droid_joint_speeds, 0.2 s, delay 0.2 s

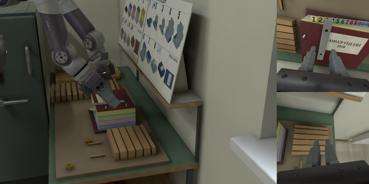R joints 12 24 43 100 3 -29 149, 517 -297 956, 64 -17 -75, 14 -93 34, 16. L joints -33 62 6 71 -13 31 44, 530 -83 903, 21 0 -98, 0 100 0, 36. Torso joints 785. Base. Camera 374 -1288 1391, 21 91 -37, 97 -23 -2

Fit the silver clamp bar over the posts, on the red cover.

[0.00, 0.00, 0.00, 0.00, 0.00, 0.00, 0.00, 0.83, 0.00, 0.09, 0.02, -0.05, -0.01, -0.05, -0.03, 0.61, 0.000, 0.000, 0.000, 0.00]
